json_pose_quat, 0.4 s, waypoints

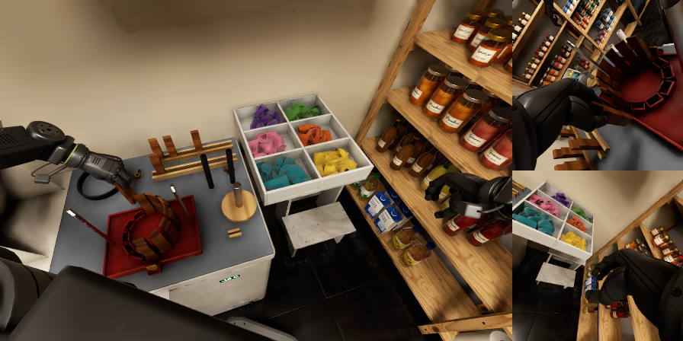R 454 -259 302, -1 0 -100, 99 17 -1, 26, tips 13 20 105, 19 59 105, 5 59 105, -8 34 56, -18 32 50. L 369 505 166, 13 -4 -99, -17 98 -6, 9, tips 13 -27 105, 19 -49 106, 6 -48 106, -8 -36 47, -18 -35 42. Base. Head 17 52. Camera 125 24 719, 58 18 -79, 29 -96 0
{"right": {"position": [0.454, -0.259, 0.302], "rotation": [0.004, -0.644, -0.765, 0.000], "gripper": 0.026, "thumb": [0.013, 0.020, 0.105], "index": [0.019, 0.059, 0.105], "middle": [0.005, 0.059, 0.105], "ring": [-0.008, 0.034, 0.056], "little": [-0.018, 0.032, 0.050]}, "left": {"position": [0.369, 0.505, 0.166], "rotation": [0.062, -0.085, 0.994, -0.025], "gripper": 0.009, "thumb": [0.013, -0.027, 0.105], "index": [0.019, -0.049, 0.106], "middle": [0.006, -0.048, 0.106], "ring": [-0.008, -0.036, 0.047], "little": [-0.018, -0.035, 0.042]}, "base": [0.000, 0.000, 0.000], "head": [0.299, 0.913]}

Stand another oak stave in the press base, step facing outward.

{"right": {"position": [0.453, -0.259, 0.302], "gripper": 0.027, "middle": [0.005, 0.058, 0.105], "little": [-0.018, 0.033, 0.050]}, "left": {"position": [0.342, 0.483, 0.169], "rotation": [0.062, 0.142, 0.988, -0.025], "gripper": 0.000, "thumb": [0.013, -0.041, 0.100], "index": [0.018, -0.042, 0.103], "middle": [0.005, -0.041, 0.103], "little": [-0.018, -0.035, 0.043]}, "head": [0.297, 0.913]}
